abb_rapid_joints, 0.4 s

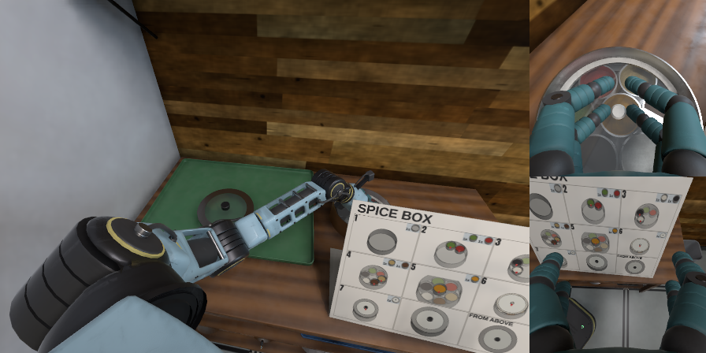R joints 9 55 6 142 -112 80 -82, 442 -200 296, 60 43 -67, 61 -79 4, 112, tips 19 -66 131, 19 66 131, -19 66 131, -19 -66 131. L joints 31 17 -20 73 -144 49 -106, 682 174 77, 69 -33 -64, -43 -90 0, 10, tips 19 15 130, 19 -12 129, -19 -16 130, -19 18 130. Torso joints 728. Base. Head 45 42. Camera 112 58 635, 52 52 -67, 71 -71 0
T_ROB_R: MoveAbsJ [9.3,54.8,6.1,141.8,-111.7,80.0,-81.9], vmax, fine, tool0;
T_ROB_R: g_MoveTo 111.7;
T_ROB_R: Set_thumb [18.6,-65.9,131.1];
T_ROB_R: Set_index [18.6,65.7,131.2];
T_ROB_R: Set_middle [-18.6,65.7,131.2];
T_ROB_R: Set_ring [-18.6,-65.7,131.2];
T_ROB_L: MoveAbsJ [30.6,16.7,-19.9,73.4,-144.0,49.3,-105.5], vmax, fine, tool0;
T_ROB_L: g_MoveTo 10.2;
T_ROB_L: Set_thumb [18.6,14.9,129.5];
T_ROB_L: Set_index [18.6,-11.5,128.8];
T_ROB_L: Set_middle [-18.6,-15.7,130.1];
T_ROB_L: Set_ring [-18.6,17.5,130.0];
Set_torso [728.5];
Set_base [0.0,0.0,0.0];
Set_head [45.0,42.1];

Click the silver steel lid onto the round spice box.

T_ROB_L: g_MoveTo 35.7;
T_ROB_L: Set_thumb [18.6,26.0,131.4];
T_ROB_L: Set_index [18.6,-26.1,131.3];
T_ROB_L: Set_middle [-18.6,-27.1,131.3];
T_ROB_L: Set_ring [-18.6,26.7,131.1];
